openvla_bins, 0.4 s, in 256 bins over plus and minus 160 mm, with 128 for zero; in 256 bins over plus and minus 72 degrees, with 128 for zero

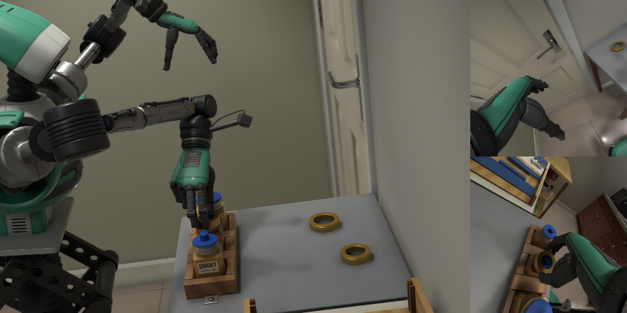R -58 120 1441, 15 92 36, -23 39 -89, 45, tips 15 17 124, 24 77 125, 6 76 125, -11 43 56, -22 42 51. L -112 -234 1783, 14 92 36, -99 16 -3, 96, tips 15 12 123, 21 -106 124, 4 -106 125, -13 -107 122, -28 -104 102. Base. Camera 1623, -14 -92 -36

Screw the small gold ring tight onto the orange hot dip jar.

128 127 127 132 152 137 133 126 115 130 129 135 128 128 135 129 128 128 128 128 128 128 128 128 128 128 128 128 255 128 128 128 128 128 128 128 128 128 128 128 128 128 128 128 128 128 128
